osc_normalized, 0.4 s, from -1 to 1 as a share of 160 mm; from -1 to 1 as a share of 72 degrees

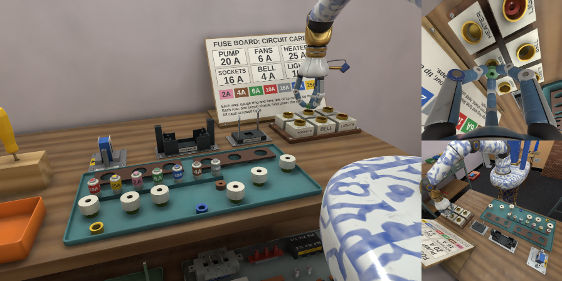R 664 -134 80, 0 1 -100, -55 83 1, 18, tips 0 -16 146, 15 9 146, -15 8 146. Base. Camera -110 384 371, 88 -21 -43, -24 -97 -4

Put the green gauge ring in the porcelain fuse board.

[0.003, 0.000, -0.060, 0.000, 0.000, 0.000, 0.96, 0.000, 0.000, 0.000, 0.000, 0.000, 0.000, 0.000, 0.000, 0.000, 0.000, 0.000, 0.000]
